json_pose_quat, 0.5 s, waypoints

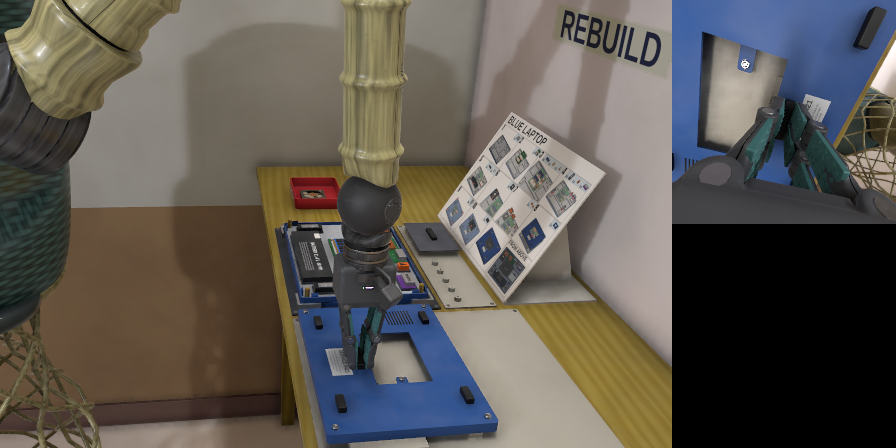R 400 -501 37, -2 -2 -100, -82 58 0, 12. Camera -239 -1053 607, 66 63 -40, 71 -71 5
{"arm": {"position": [0.400, -0.501, 0.037], "rotation": [0.013, 0.460, -0.888, 0.005], "gripper": 0.012}}

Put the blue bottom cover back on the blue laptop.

{"arm": {"position": [0.400, -0.501, 0.049], "rotation": [0.013, 0.460, -0.888, 0.006], "gripper": 0.000}}
